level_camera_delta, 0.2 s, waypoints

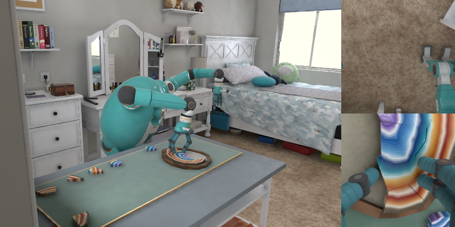R 53 532 1351, -18 98 -10, -85 -21 -49, 44, tips 0 -31 146, 12 30 147, -12 30 147. L 351 465 2073, 0 100 0, -41 0 -91, 126, tips 0 75 145, 12 -74 147, -12 -74 147. Base. Camera 575, 1 25 97, 100 -2 0

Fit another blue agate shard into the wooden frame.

R499499499500500500501t500500500i500500500m500500500 L500500500500500500500 B500500500
